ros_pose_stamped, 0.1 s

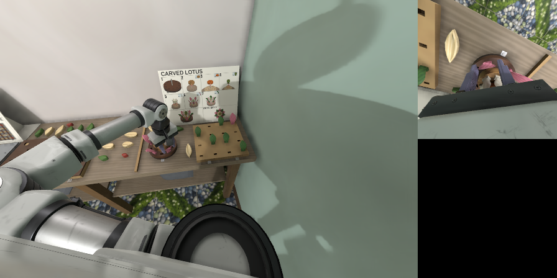R 607 265 868, 3 3 -100, -81 59 0, 43. Base. Camera 247 13 1389, 64 10 -76, 16 -99 0
pose: {position: {x: 0.6070, y: 0.2647, z: 0.8679}, orientation: {x: -0.455, y: 0.890, z: 0.009, w: 0.020}}
gripper: {position: 0.0433}
base: {forward: 0.0000, left: 0.0000, turn_left: 0.000}

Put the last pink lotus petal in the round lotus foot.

pose: {position: {x: 0.6052, y: 0.2616, z: 0.8923}, orientation: {x: -0.455, y: 0.890, z: 0.010, w: 0.020}}
base: {forward: 0.0001, left: 0.0003, turn_left: 0.000}
